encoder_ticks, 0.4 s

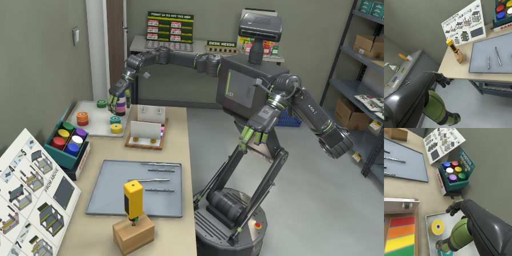R joints 77 73 -71 103 74 -64 25, 513 -360 978, -1 1 -100, 99 13 -1, 71, tips 15 4 125, 24 90 126, 6 90 125, -10 40 66, -21 39 59. L joints 70 64 -30 114 72 -103 36, 449 332 1123, 1 -1 -100, -100 0 -1, 74, tips 15 -2 124, 24 -91 125, 7 -91 125, -10 -40 66, -21 -39 59. Torso joints 396. Base. Camera 1201 772 1652, -63 -60 -50, -72 68 9
2927,2878,1243,3225,2889,1322,2332,71,15,4,125,24,90,126,6,90,125,-10,40,66,-21,39,59,2845,2777,1707,3348,2869,877,2457,74,15,-2,124,24,-91,125,7,-91,125,-10,-40,66,-21,-39,59,396,0,0,2048

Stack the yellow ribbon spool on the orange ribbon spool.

2884,2849,1170,3135,2888,1450,2262,73,15,3,124,24,90,125,6,91,125,-10,40,66,-21,39,60,2846,2777,1707,3348,2870,876,2457,74,15,-3,124,24,-91,125,6,-92,125,-10,-40,66,-21,-39,60,396,0,0,2048
